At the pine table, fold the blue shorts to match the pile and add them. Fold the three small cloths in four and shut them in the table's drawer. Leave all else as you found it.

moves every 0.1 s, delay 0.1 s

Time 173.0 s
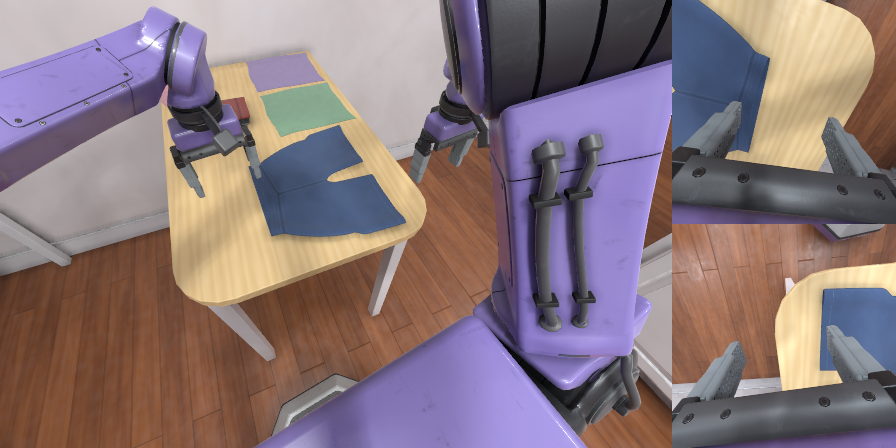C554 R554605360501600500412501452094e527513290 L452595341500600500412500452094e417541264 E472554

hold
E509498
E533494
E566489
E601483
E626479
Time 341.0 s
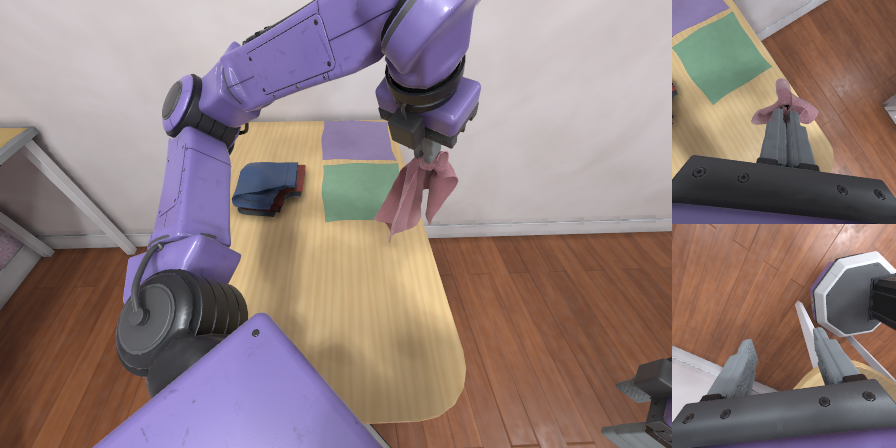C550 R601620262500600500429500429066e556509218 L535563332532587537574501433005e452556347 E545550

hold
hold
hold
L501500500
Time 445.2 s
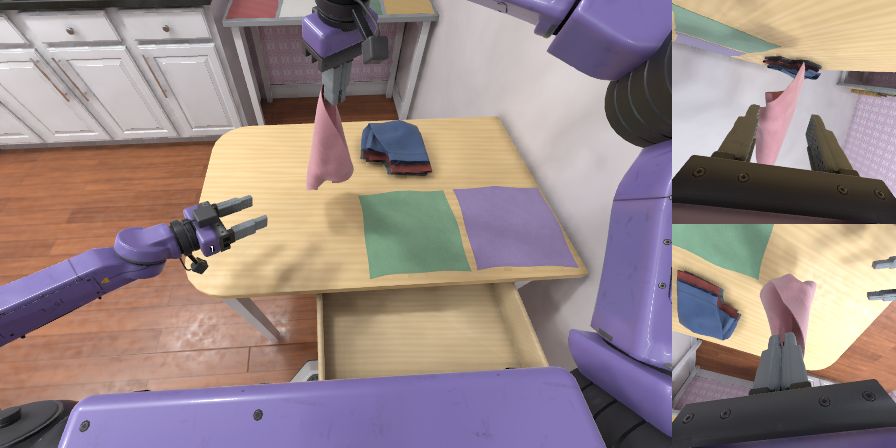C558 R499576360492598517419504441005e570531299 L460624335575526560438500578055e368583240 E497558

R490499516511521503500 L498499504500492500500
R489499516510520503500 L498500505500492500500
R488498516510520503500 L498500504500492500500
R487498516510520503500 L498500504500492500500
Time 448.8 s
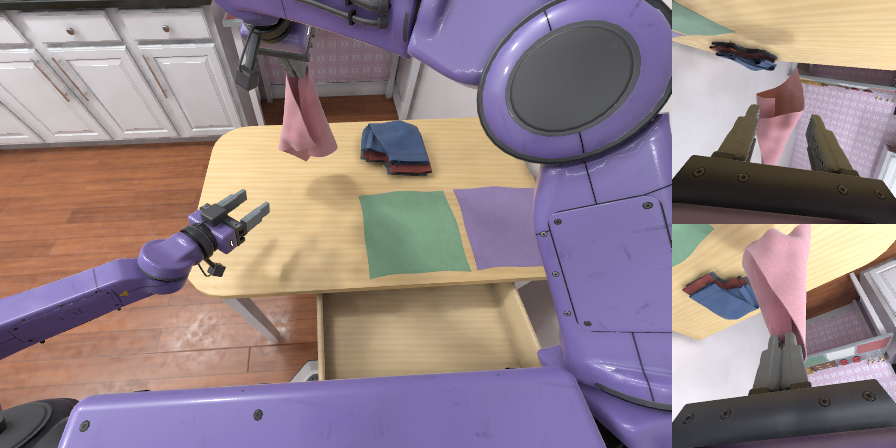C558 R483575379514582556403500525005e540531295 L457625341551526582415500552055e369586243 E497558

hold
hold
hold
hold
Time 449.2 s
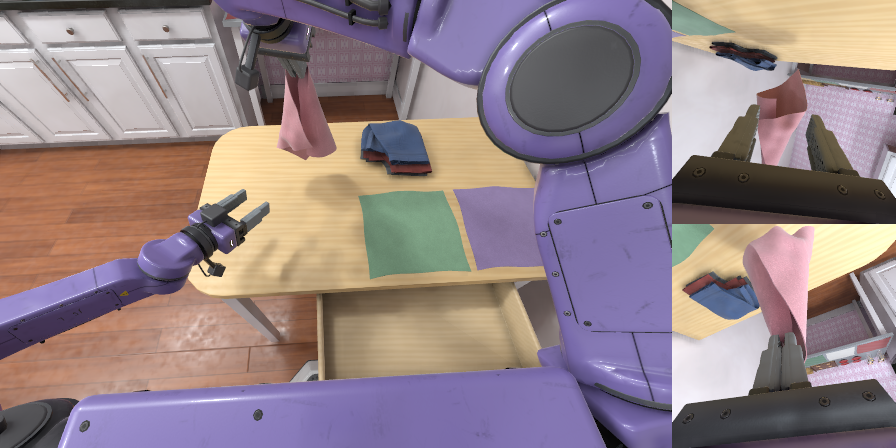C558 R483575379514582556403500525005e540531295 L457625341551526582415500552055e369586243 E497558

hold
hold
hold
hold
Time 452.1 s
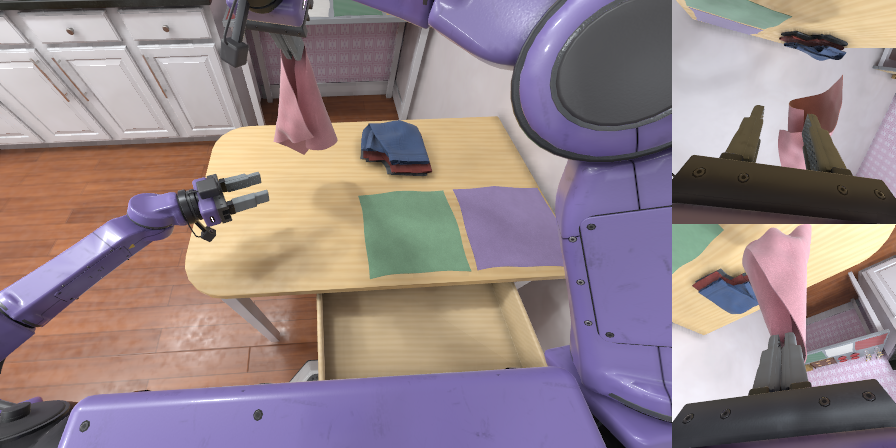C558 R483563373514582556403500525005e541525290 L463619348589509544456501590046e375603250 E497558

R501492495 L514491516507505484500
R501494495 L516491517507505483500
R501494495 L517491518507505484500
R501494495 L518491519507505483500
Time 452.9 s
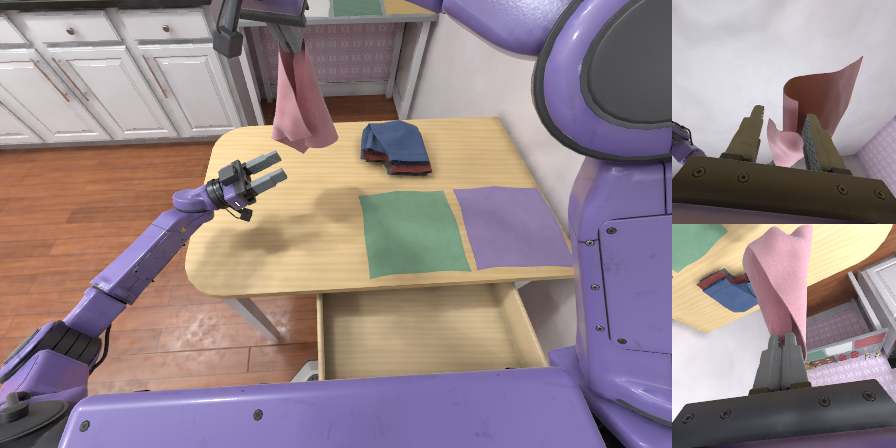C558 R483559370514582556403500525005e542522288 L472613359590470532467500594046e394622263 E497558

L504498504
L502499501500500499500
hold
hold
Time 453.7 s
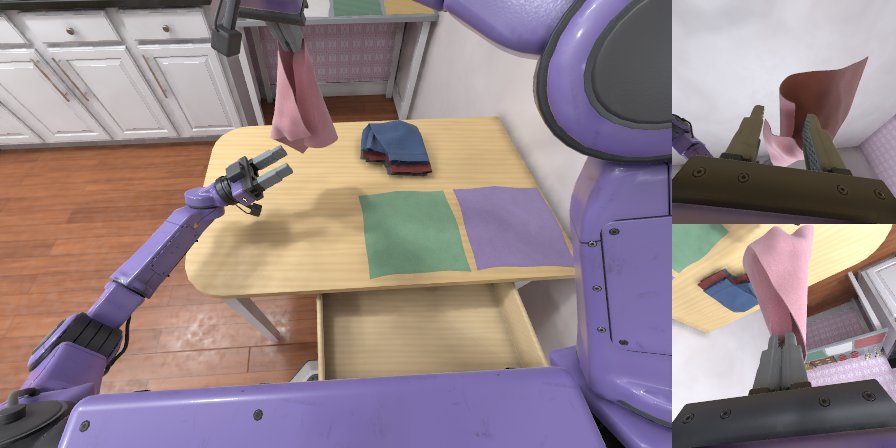C558 R483558369514582556403500525005e542522287 L474612361589464530468500595046e398624266 E497558

hold
hold
hold
hold
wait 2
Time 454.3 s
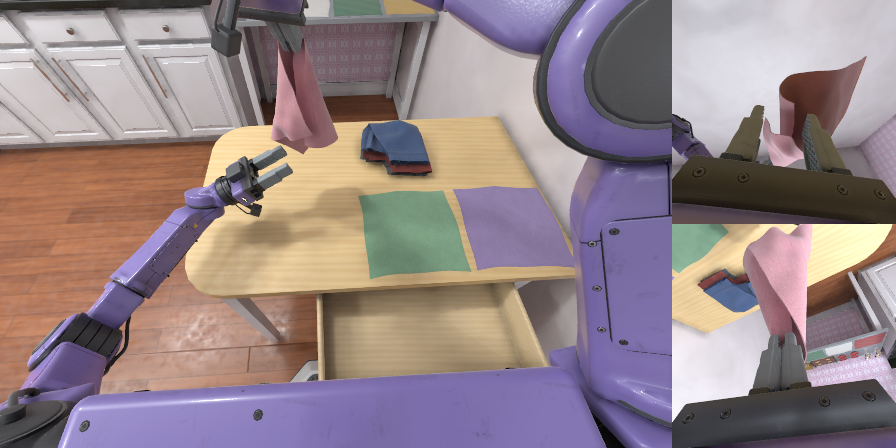C558 R483558369514582556403500525005e542522287 L474612361589464530468500595046e398624266 E497558

L505498502
L511495504
L520491507
L526488510
L531486512
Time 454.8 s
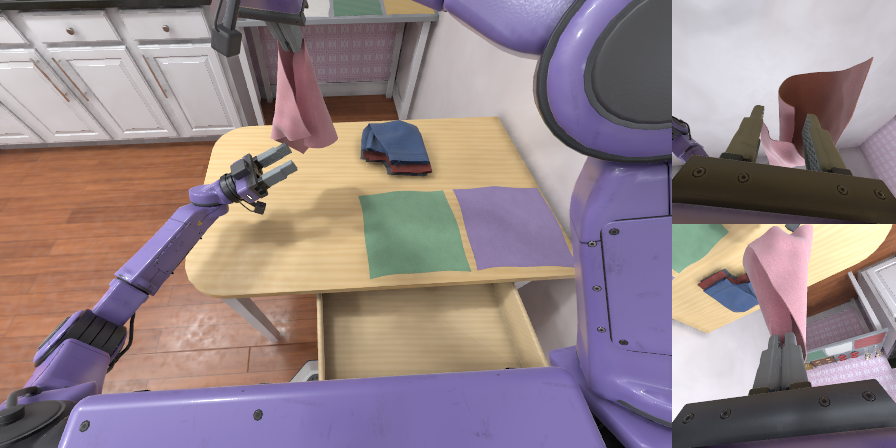C558 R483558369514582556403500525005e542522287 L478611362589464530468500595046e399624267 E497558

L531486512
L528488510
L522491508
L514494505
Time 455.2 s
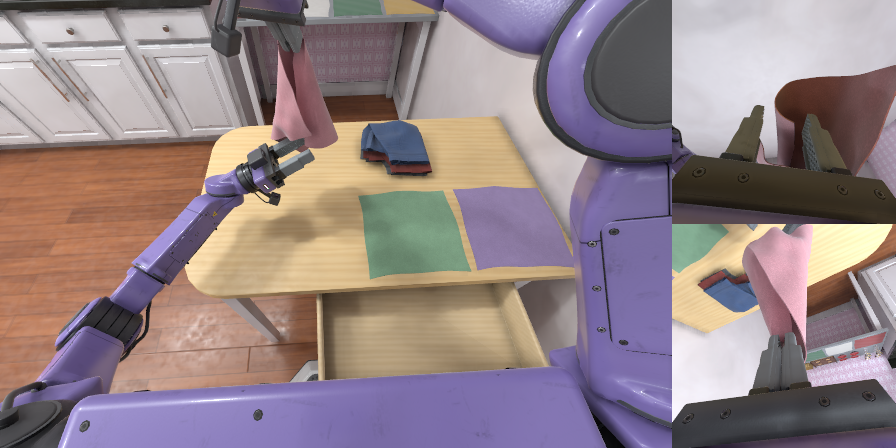C558 R483558369514582556403500525005e542522287 L487607366589464529468500595046e404624272 E497558

hold
hold
L500500500500500500479
hold
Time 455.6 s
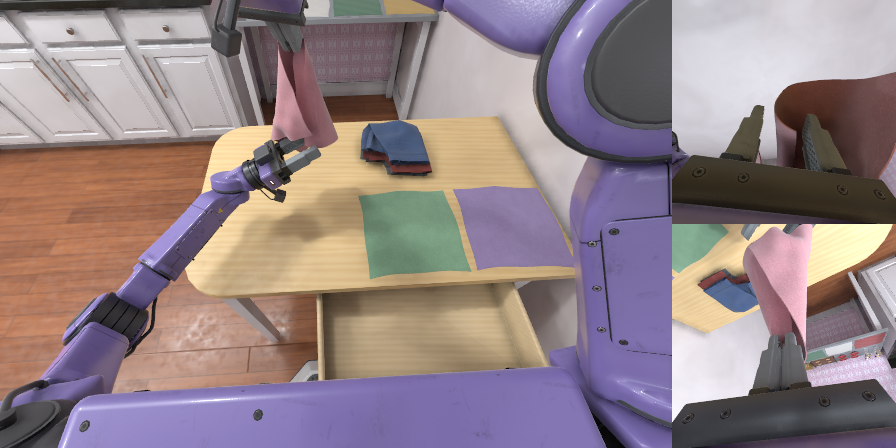C558 R483558369514582556403500525005e542522287 L490606367589464530468500595046e406624274 E497558

hold
hold
L500499499500500500475
hold
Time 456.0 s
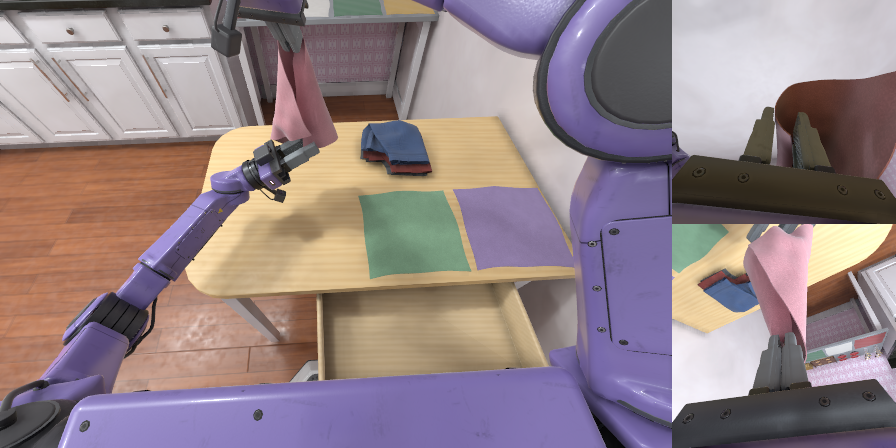C558 R483558369514582556403500525005e542522287 L490606367589464530468500595011e406624274 E497558

hold
L500500500
hold
hold
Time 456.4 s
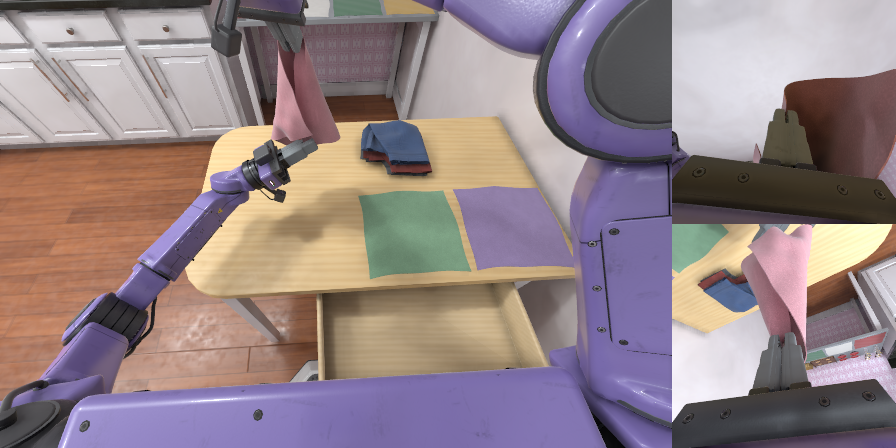C558 R483558369514582556403500525005e542522287 L490606367589464530468500595002e406624274 E497558

hold
hold
hold
hold
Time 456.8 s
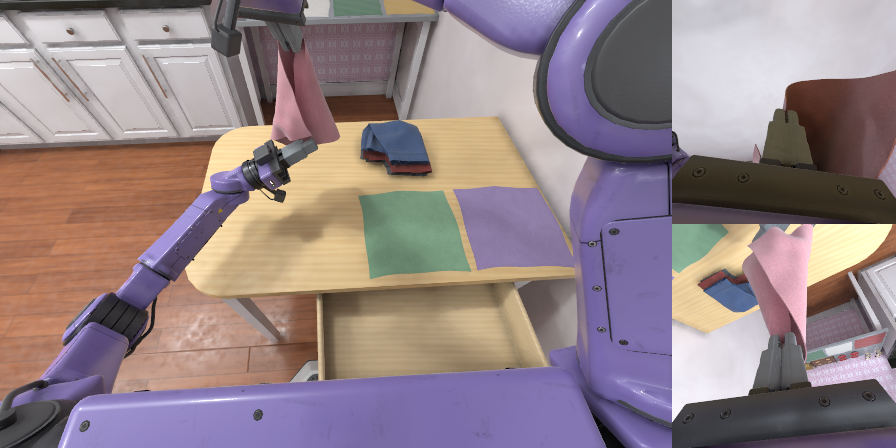C558 R483558369514582556403500525005e542522287 L490606367589464530468500595002e406624274 E497558

hold
R502503497498502500500 L507501494500501501500
R503506495497503501500e503501503 L515503486
R506511491495506502500e505501503 L525505476499503503500
R507514489494507502500 L531506468499503503500
R509517487493508503500 L533506463499504504500
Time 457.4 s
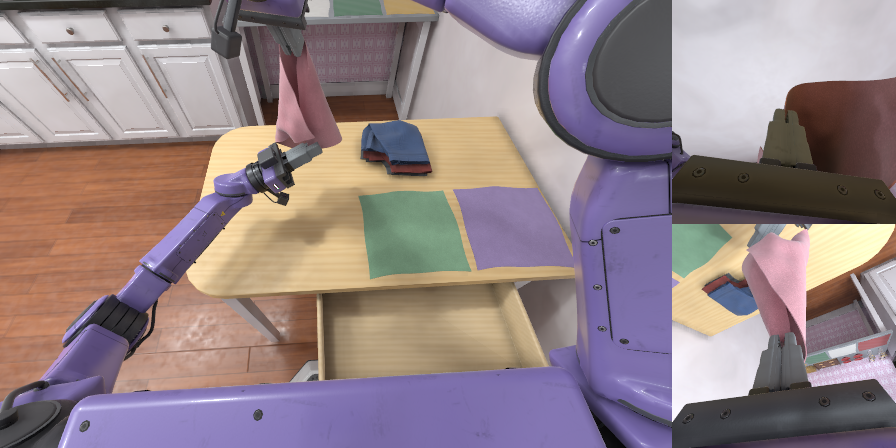C558 R484560368515583553404500528005e543522288 L493606364589465529469500595002e406625273 E497558

R509517487492509503500 L531506461499505504500
R510516487492509503500 L525505461499505504500
R510516487491509503500 L519504461499505505500
R511515487490510504500 L512503461498503508500
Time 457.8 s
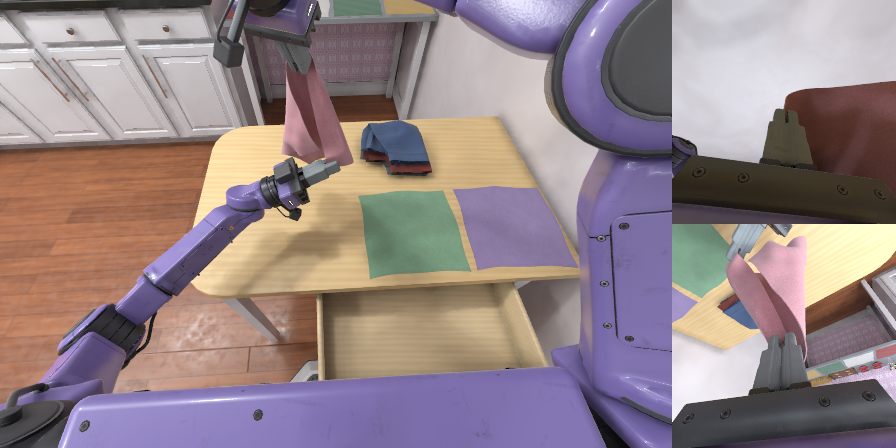C558 R487565364517588545407499536005e544522288 L503608352592470525474500596002e405627270 E497558

R510515486488511507500 L507502460498502510500
R511514485486512508500 L502502458497501513500
R511513484485512509500 L499501457497501513500
R512513485485511509500 L496501459497501514500
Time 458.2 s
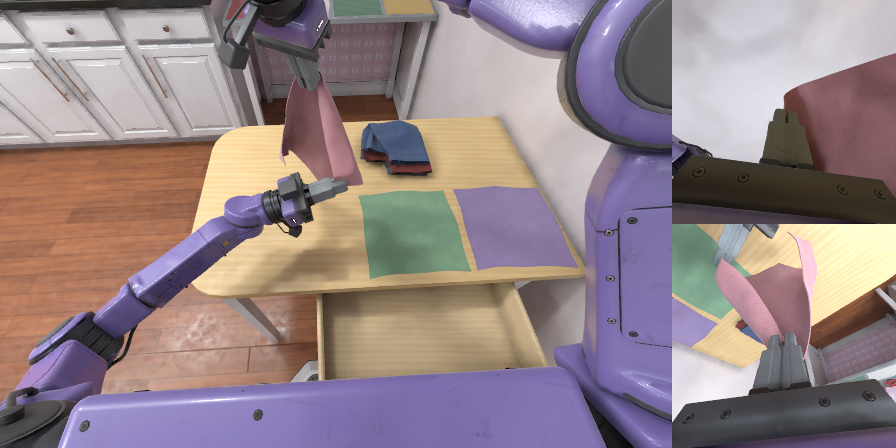C558 R490570360516593532412499547005e547522289 L506609340595479524476500597002e397623265 E497558

R511512486485511510500 L493501463497501514500
R511512488485511510500e518505510 L490500470497501514500
R510511489485512510500e518507511 L488499477496501514500
R509511491486512511500 L485498485496501516500
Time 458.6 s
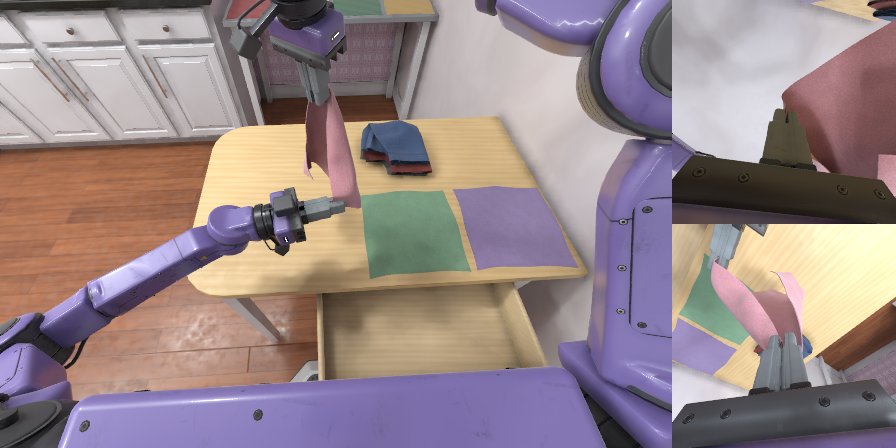C558 R494574355509598515418499558005e552523292 L505610327597495524476500597002e385612263 E497558

R508510493487512512500 L481497491496501517500
R508510494488511513500 L476496495496500519500
R508510495488511513500 L472494496496500519500
R507509496488511513500 L469491496495500520500
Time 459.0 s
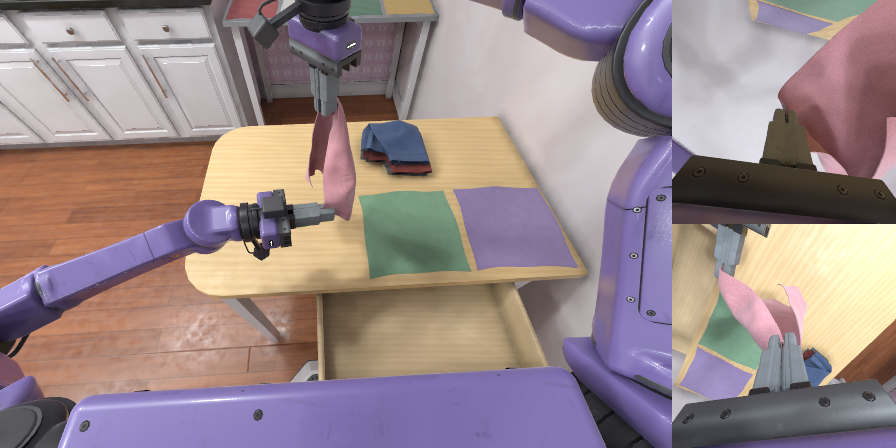C558 R497577353497600500427498568005e559525294 L499609323596513523477500597002e377596263 E497558

R507509497488511513500 L466490496495500520500
R506509497489511513500 L465488496495500520500
R505509496489511514500 L465488496495500520500
R503508496489511514500 L466487497495500520500
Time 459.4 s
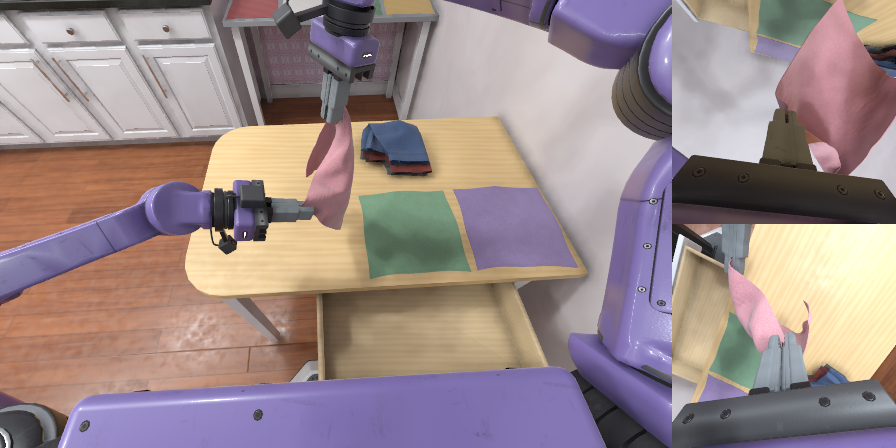C558 R499581352483598488436498577005e566527297 L489606322591535522477500597002e372581259 E497558

R502508495489511514500 L467488497495500520500
R500508495490512514500 L469488499496502520500
R498508495491512514500e527511502 L470489501497504520500
R497508495493512514500e528510501 L471489504497505520500
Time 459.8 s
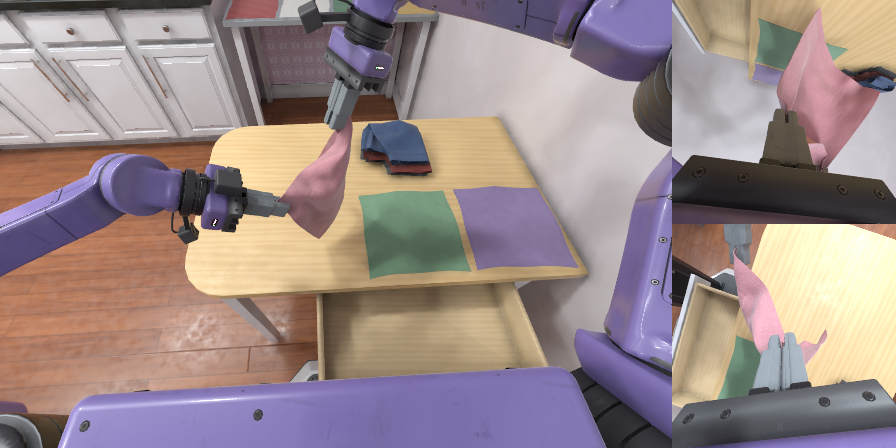C558 R500583350466592480446499584005e574530298 L478602321581554520476500597002e371575254 E497558

R497508494494511514500e529510499 L472489509497506520500
R498507494494511514500e529509497 L472489514497506521500
R498508493494512514500e529509496 L472488519497506521500
R498508493494512514500e529510495 L471488523497506521500
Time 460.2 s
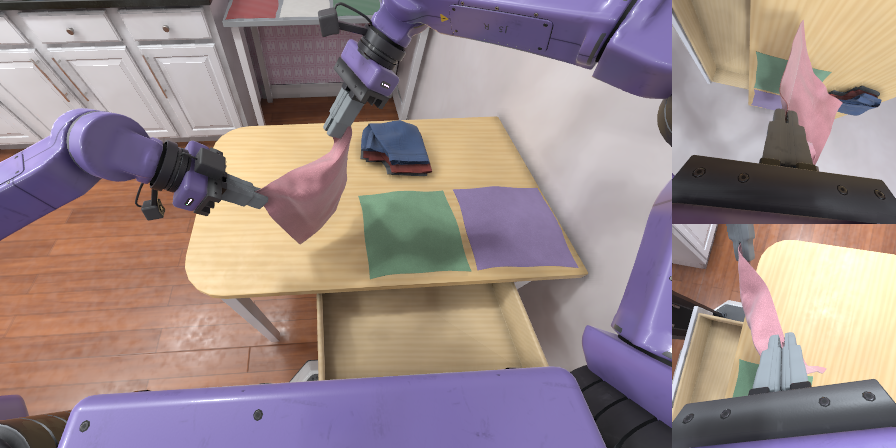C558 R499586348450584478457498590005e583533298 L469599323569571514482499598002e372571257 E497558

R498508492495512514500e529511494 L471487527496506520500
R498508492495512514500 L471487530496507520500
R498507491495511513500 L473487532497507520500
R499506492495510512500 L477489529498506517500
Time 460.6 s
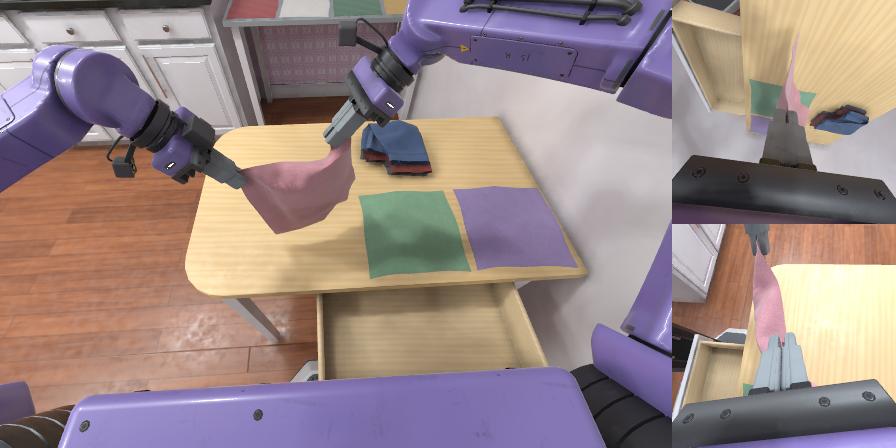C558 R498588346435574481470498595005e592536296 L459595331552585507488499599002e376566266 E497558

R499505494496508509500 L482491523498505514500
R500503496498505506500 L489494515499503509500
hold
hold
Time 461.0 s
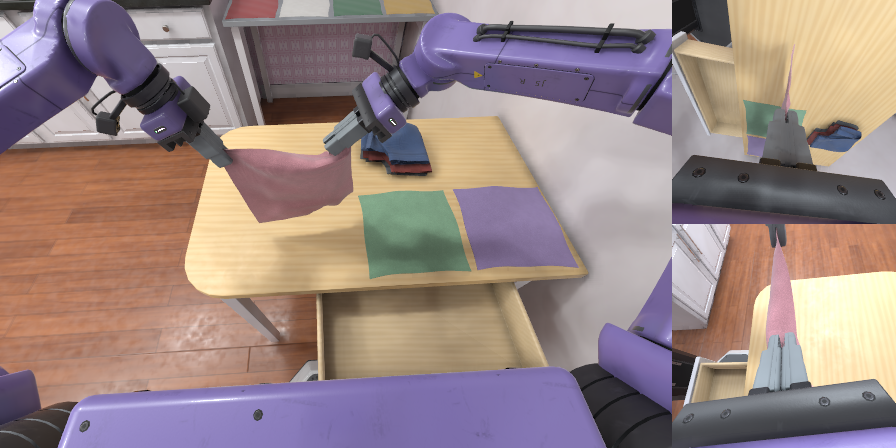C558 R497590344426565485480500598005e598539295 L452592339537593502493500600002e381560273 E497558

hold
hold
hold
hold
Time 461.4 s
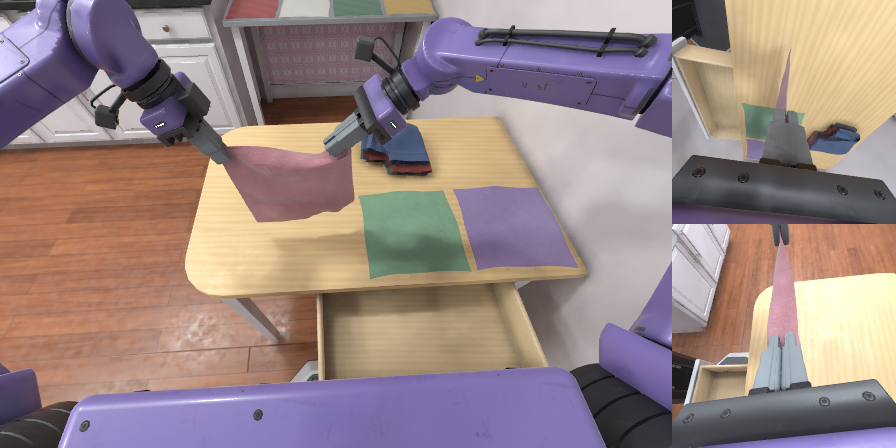C558 R498590344425564485480500598005e599539294 L452592340536593502494500600002e382559274 E497558

hold
hold
hold
hold
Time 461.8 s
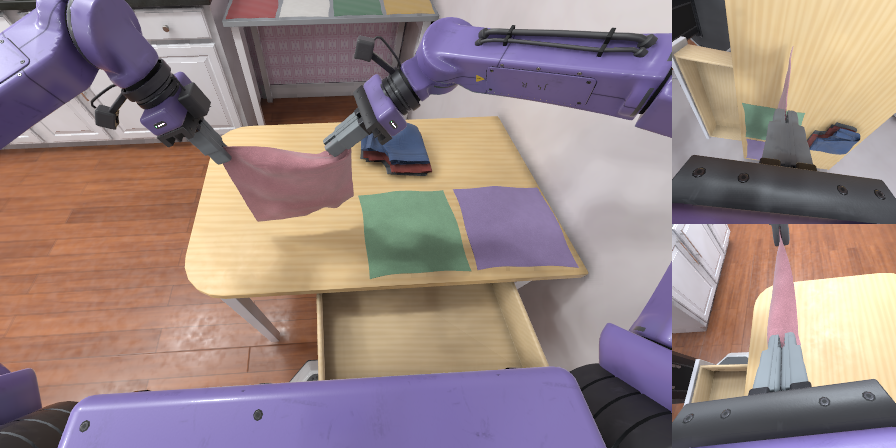C558 R498590344425564485480500598005e599539294 L452592340536593502494500600002e382559274 E497558

hold
hold
hold
hold
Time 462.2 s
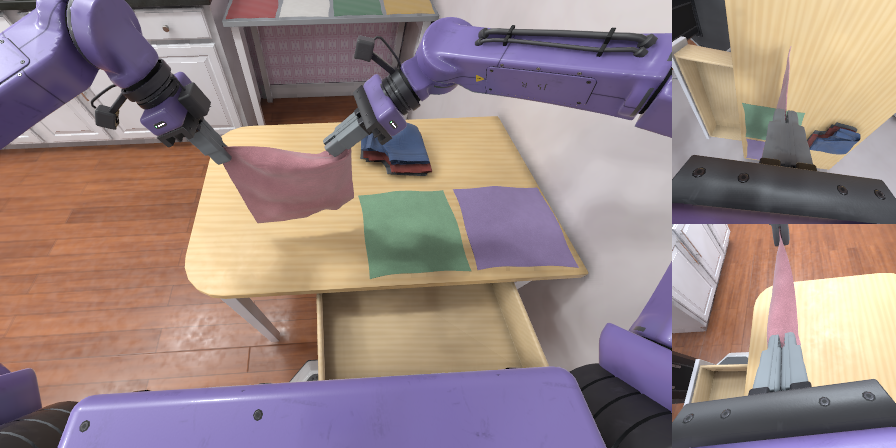C558 R498590344425564485480500598005e599539294 L452592340536593502494500600002e382559274 E497558

hold
hold
hold
hold
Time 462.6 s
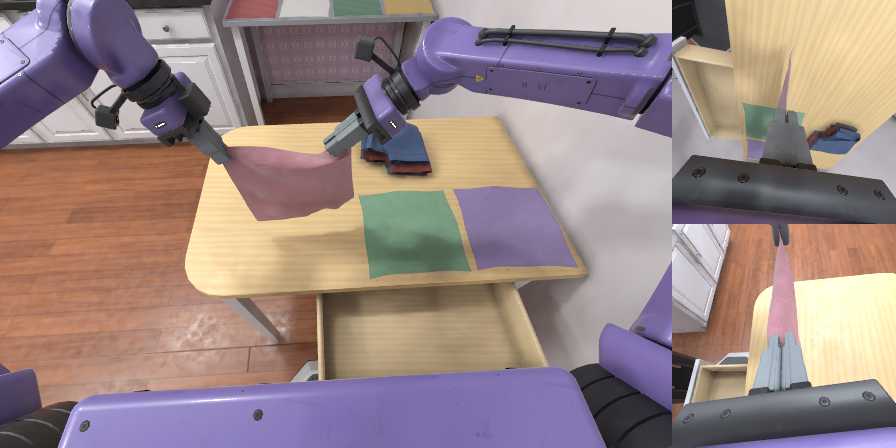C558 R498590344425564485480500598005e599539294 L452592340536593502494500600002e382559274 E497558

R500504490500501500500 L499505491
R501509480500502500500 L497511481
R503517466500503500500 L495518469
R503521458500504500500 L494523461
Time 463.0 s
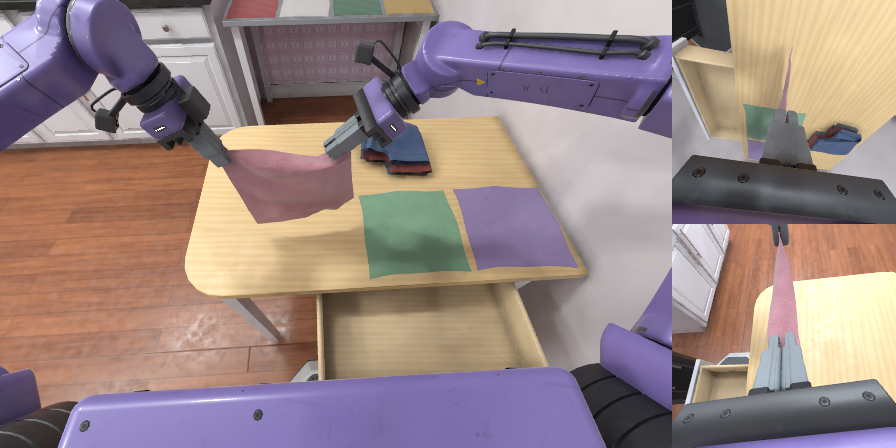C558 R498591341425564486481500598005e600539293 L452593338536593502494500600002e381560272 E497558

R503525456e521502484 L496526459
R503526460499503500500 L499527462
R502526472 L500526473
R502526485 L500526485
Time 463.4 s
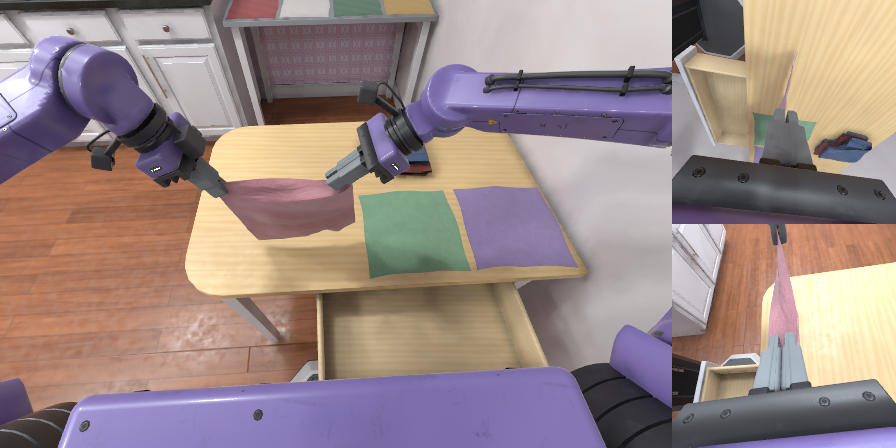C558 R499598329424564489485499599005e606539289 L451601326536593503494499600002e375564264 E497558

R500525502 L500525501
R499525516 L499524515
R499524527 L498523527
R499524532 L498524533
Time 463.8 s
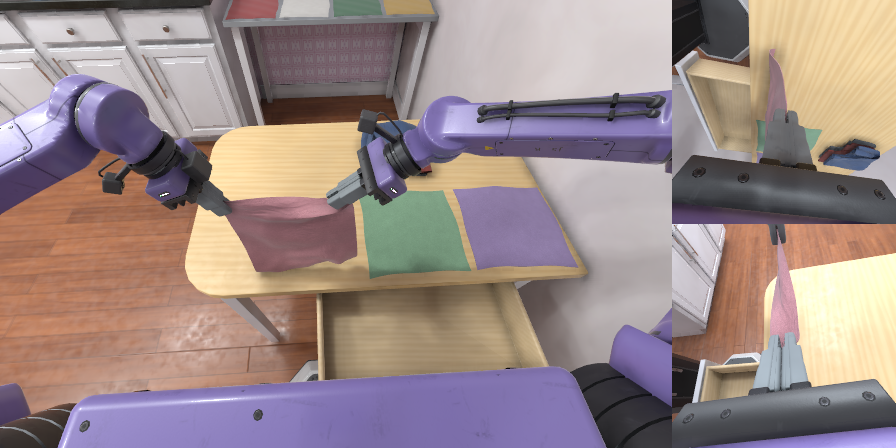C558 R499606327424564489485500599005e607542290 L451609324536593502494500600002e374567262 E497558

R499523534 L498523535e509507520
R499523534 L498523534
R499523534 L498523534
R499523535 L498523534
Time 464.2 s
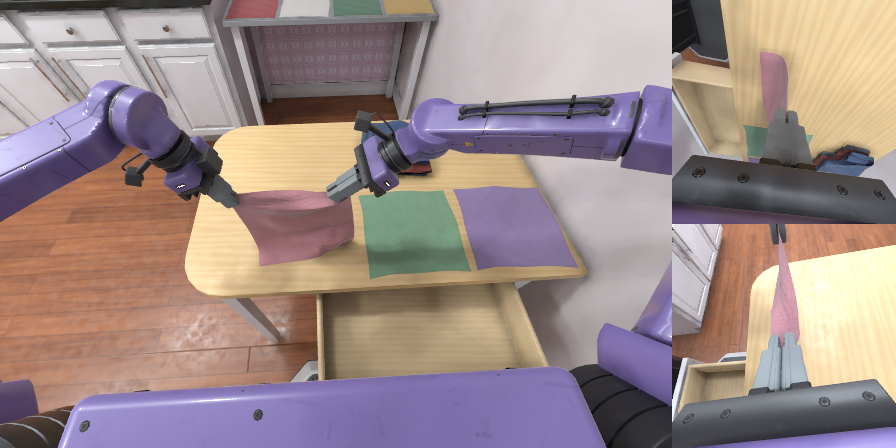C558 R498614337424564488485500599005e602547296 L450616334536593502494501600002e377568268 E497558

R499523535 L498523535
R499524534e484523518 L498523534
R499524532e485524516 L498524532
R499524530 L498524530
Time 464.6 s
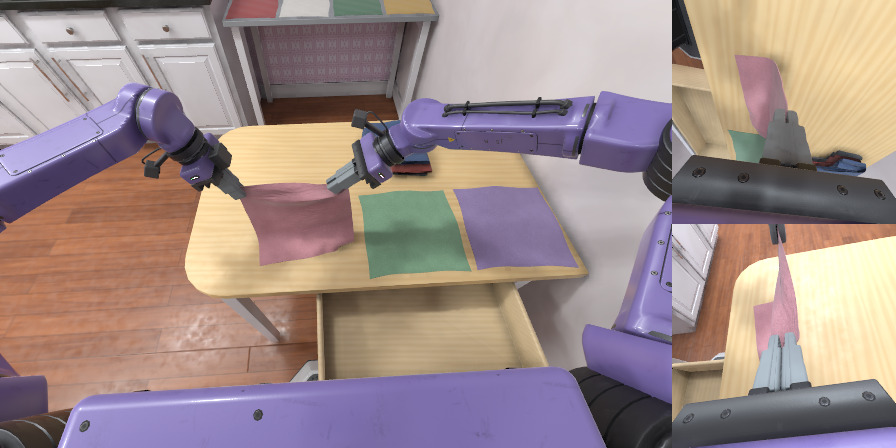C558 R498621348424564488485501599005e597553302 L449623345536593502494501600002e381570276 E497558

R499524529 L498524529
R499524527 L498523527
R499521523 L498521523
R500517518 L499517517
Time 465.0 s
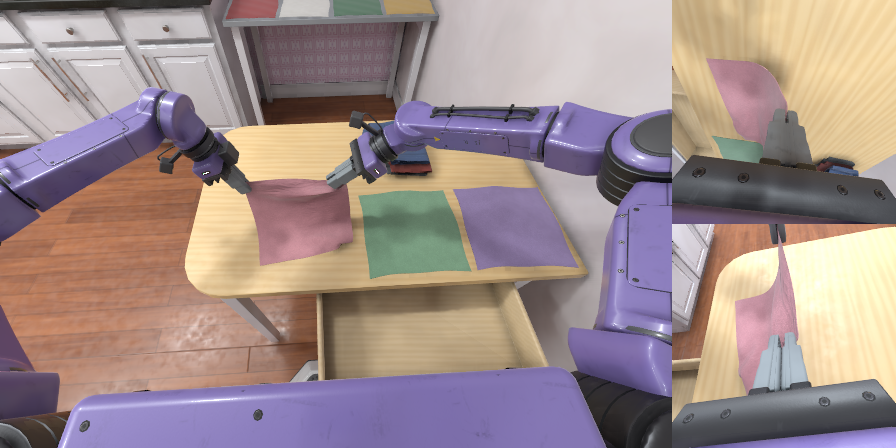C558 R497629357424564488485500599005e591560307 L449631354536593502494501600002e386573282 E497558

R500510510 L499511510
hold
hold
hold
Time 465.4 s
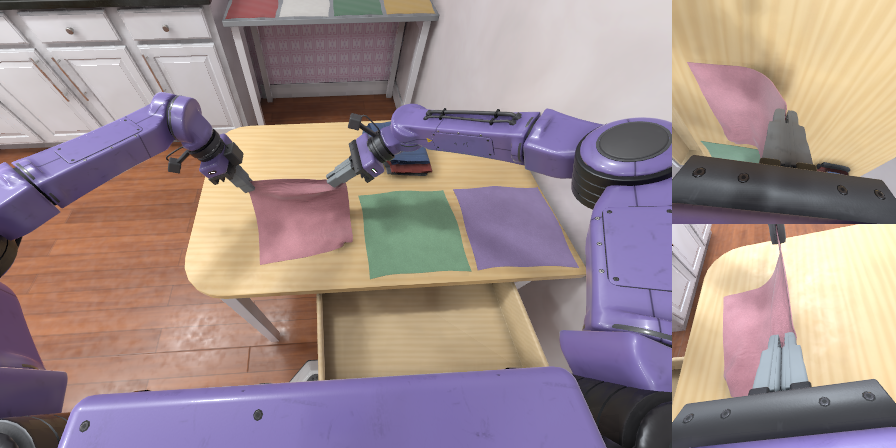C558 R497633362424564488485500599005e588564309 L448636359536593502494500600002e388574285 E497558

L500499500
hold
R501500501
R501499501 L500499500
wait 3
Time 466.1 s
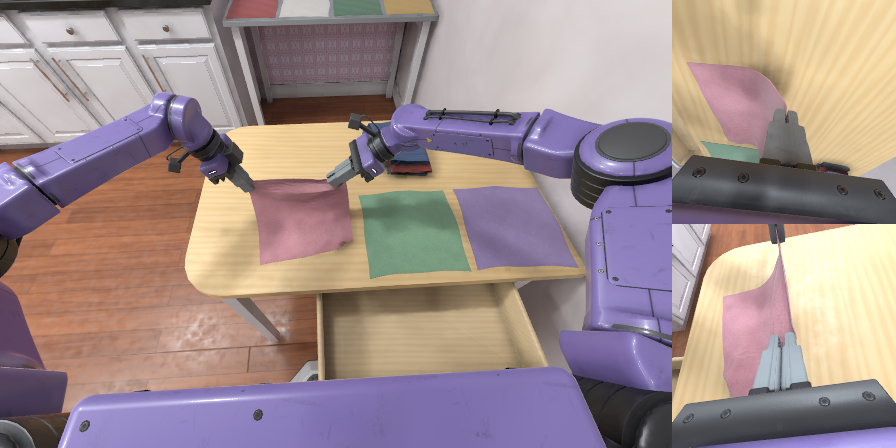C558 R497633362424564489485500599005e588564309 L448635359536593502494500600002e388574285 E497558

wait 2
R501500496501498500500 L500500496501500501500
R501501492501495500500 L501501490503499501500
R502502486500492500500 L502502483505498502500
R502504481500489500500 L503504477506496503500
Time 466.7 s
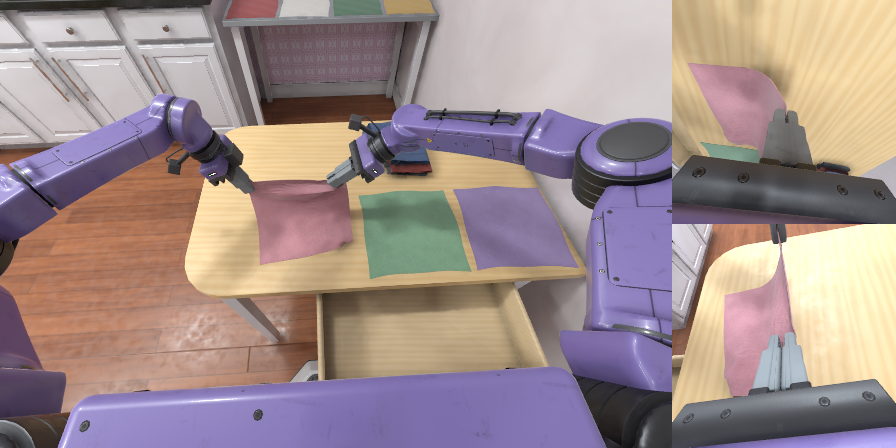C558 R497633361424564487483499599005e588564309 L449636357535594504493498600002e388574284 E497558

R503505478500487499500 L504505473507496504500
R503507476500486499500 L505507472508496504500
R504508476500486499500 L505508473508496504500
R504510476500486499500 L505509473508495504500
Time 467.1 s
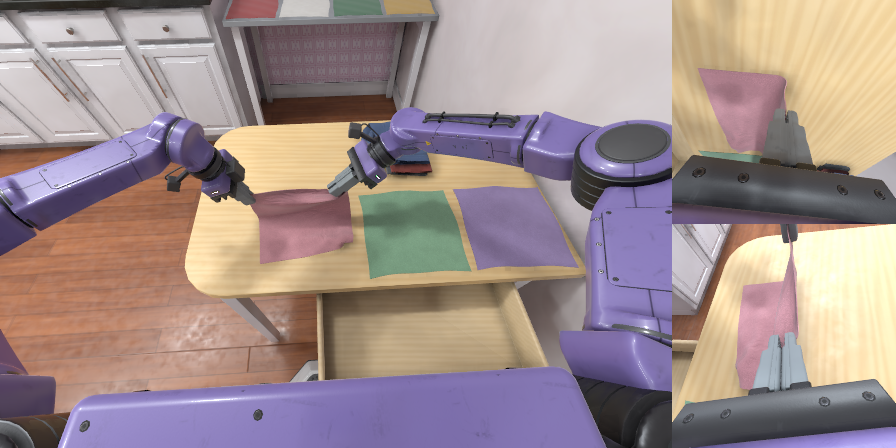C558 R498635354427564477470500595005e588565309 L450637349531594513489490599002e382574278 E497558

R504512477500486499500 L505511474508495504500
R505514478501486499500 L505513475508495505500
R505517478501486499500e498510502 L506515476508495505500
R505518478501486499500e498511502 L506517476508495505500
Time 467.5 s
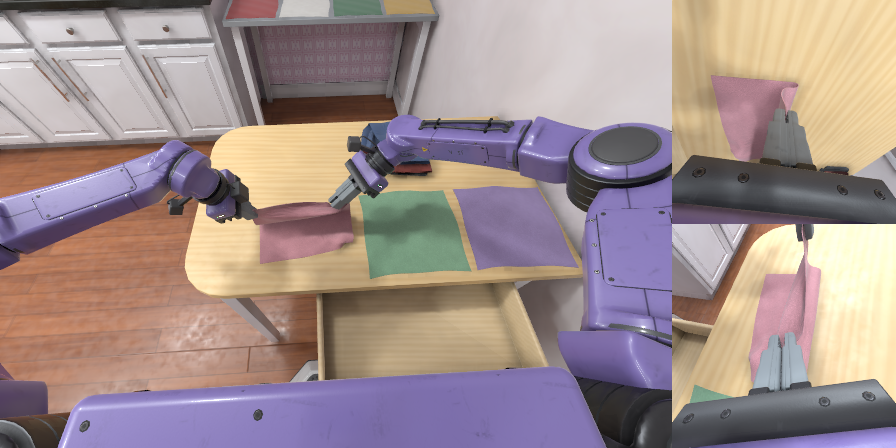C558 R499639347432565467456500590005e588566309 L451641341525594523484481597002e378575272 E497558

R505519478500486498500 L506518477508495505500e495508491
R505520478501487498500 L505519477508495505500
R504520479501487498500 L505519478508495505500
R504520479501486498500 L505519478509495505500
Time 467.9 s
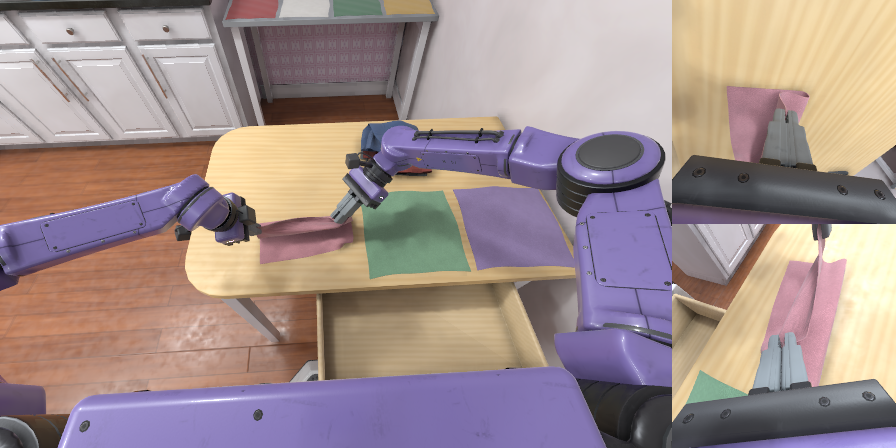C558 R501645340439566458443500582005e587570310 L453647334518593532480471594002e377577269 E497558

R504520480501486498500 L506519479509495505500
R504520481502486498500 L506519479508495504500
R503517484502488498500 L505516483507496503500
R502514487501490498500 L504513486505497503500
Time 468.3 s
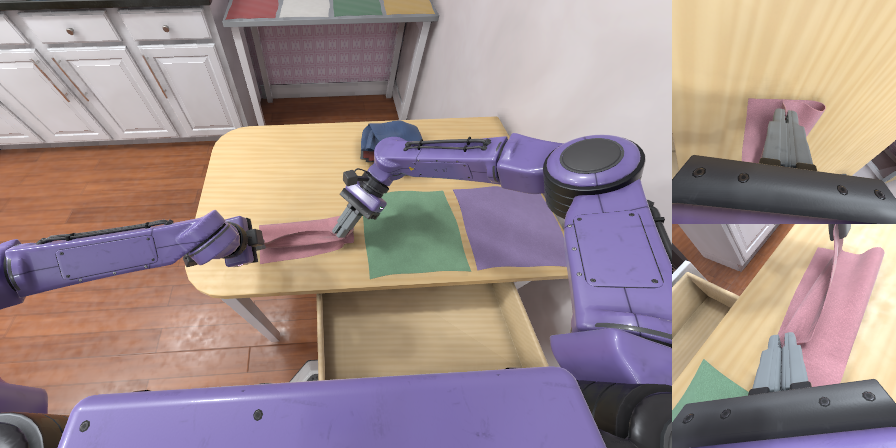C558 R502652334447568450431500573005e584572311 L455653327512590542477462589002e377580268 E497558

R501508492 L502508492504498502500
hold
hold
hold
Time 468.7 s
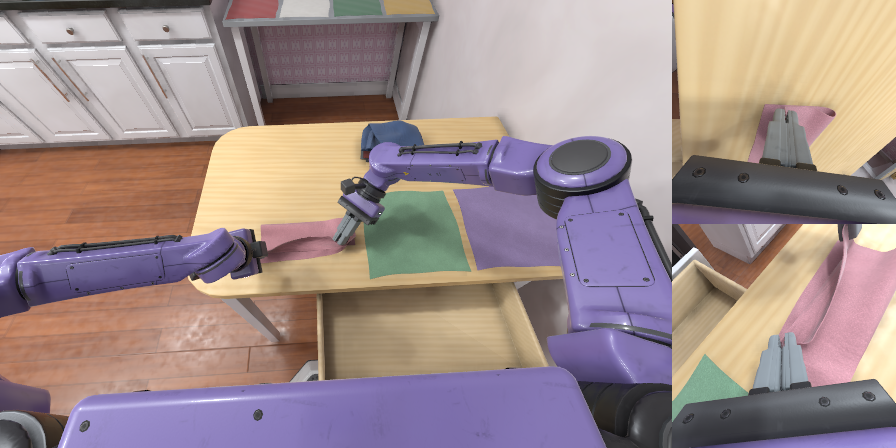C558 R502654331451569447426500568005e582573311 L456656325509589545476458587002e377582269 E497558

hold
L500500500
hold
L500501500
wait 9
R500495506500503501500 L499494505498501499500
R499489513500506501500 L497487511495502498500
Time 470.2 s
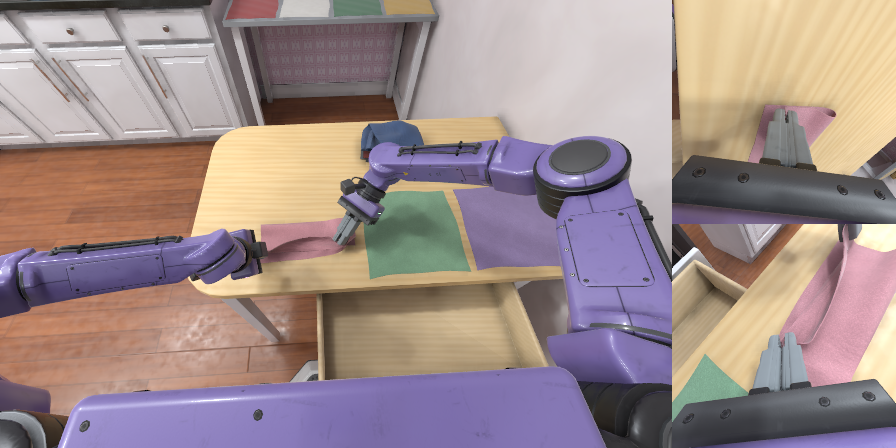C558 R502654331451569447426500568005e582573312 L456656325509589546476458587002e377582269 E497558

R498480524500510501500 L495478520492504496500
R497475531499514501500 L494472526489506495500
R497474537499516501500 L493470531488507494500
R496477540499517502500e502498499 L493472534487507493500
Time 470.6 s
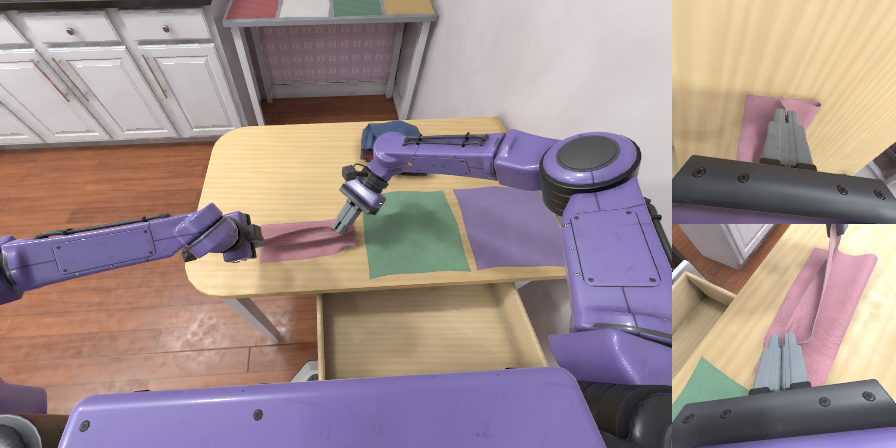C558 R501649338445569452434500575005e583571311 L454650331514592537478467592002e377579269 E497558

R496483541499517502500 L493479535487506493500
R495489542499517502500 L493486537487505493500
R495496545499516501500 L492492541488504494500
R494500548499515501500 L491497544488502495500
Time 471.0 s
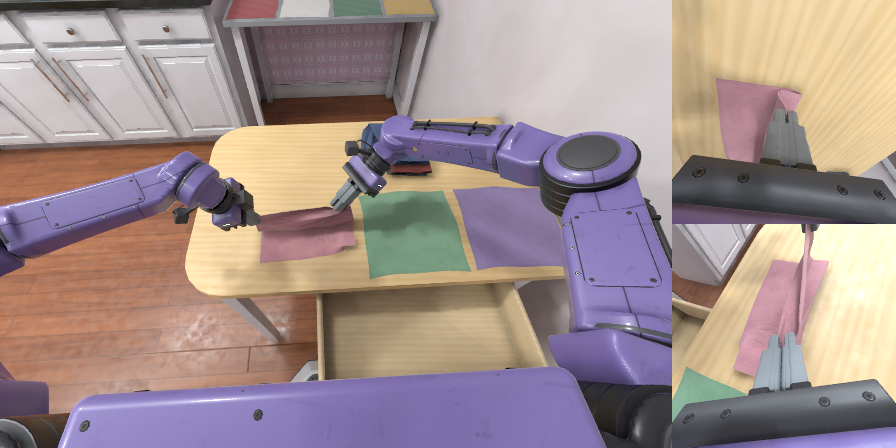C558 R500643351435566462449500586005e582571311 L452643342524595522483481597002e378576272 E497558

R493504549499514501500 L491499544489501496500
R494505546500514502500 L492501541490500497500
R496504533500513501500 L494500530493500498500
R499501518500511501500 L496499515
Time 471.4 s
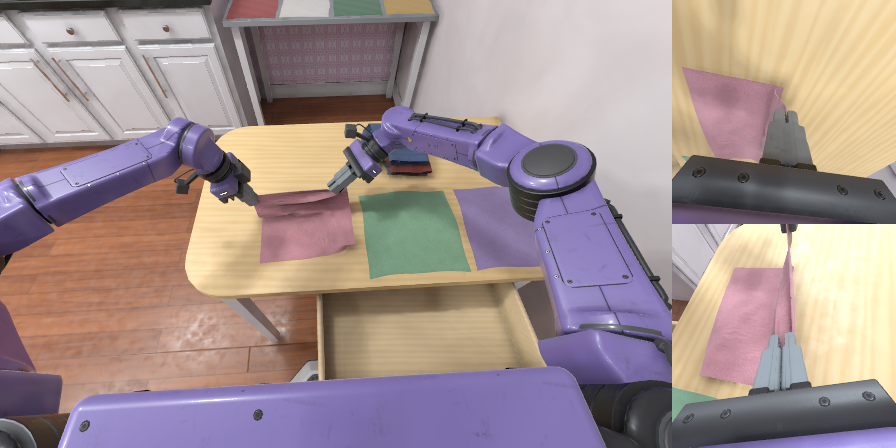C558 R497644366429564471463500593005e575576313 L450643355529595511484494598002e385576281 E497558

R502495498500508500500 L499497495502499502500
R505490480500505500500e533480492 L501494478507499505500
R507486465e543473488 L504493464510499507500
R508485456500502500500e545474486 L506492456511500507500
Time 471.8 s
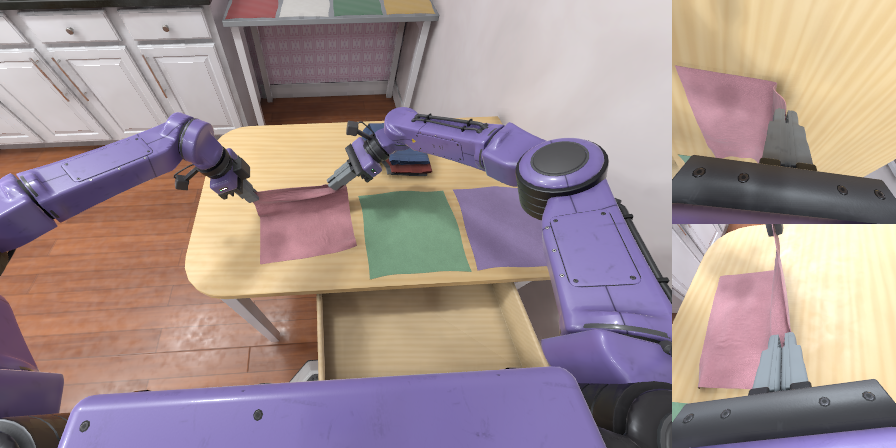C558 R497642366426564478471500596005e577575312 L450641355527595513483491598002e386575282 E497558

R508489454500502500500 L507494455512499507500
R509494457500502500500 L507498457513499507500
R508500460500502499500 L506502461514499508500
R508504463500502499500 L506506463514499508500
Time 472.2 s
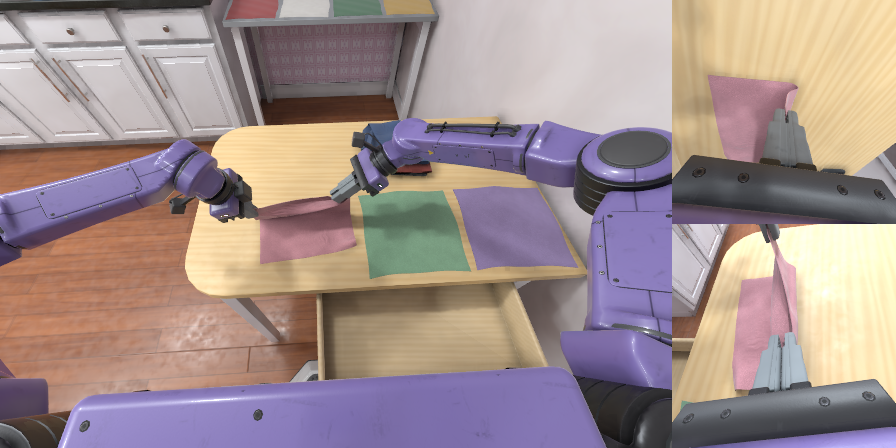C558 R500639352425564480474499597005e591567308 L452640341520594526483477596002e379573274 E497558

R508507466500502499500 L506509467514499508500e491506487
R508509469500502500500 L506511470514498507500
R507513473500502500500 L505513475514498507500
R506515477499503500500 L504514479514497508500
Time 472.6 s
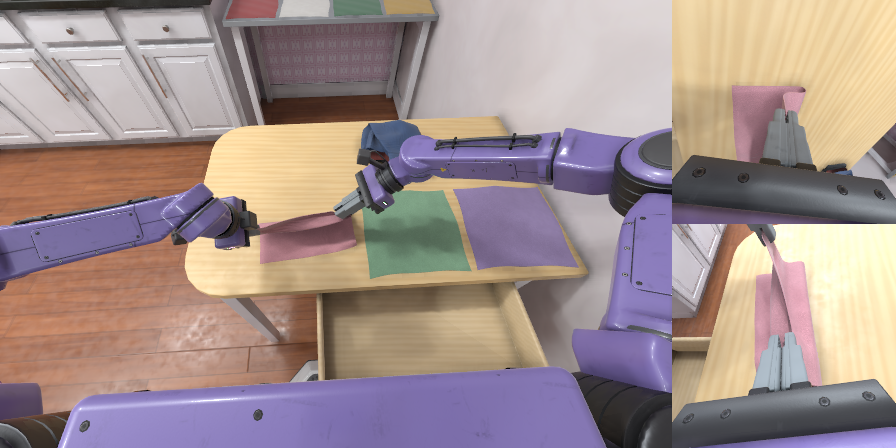C558 R502640342425564482477499597005e598563304 L454642331511591541485461591002e376574269 E497558

R505519481 L503516483514497508500
R505521483500503499500 L503517485514497508500
R504521485 L503517488513497506500
R504520486 L502517489511498505500
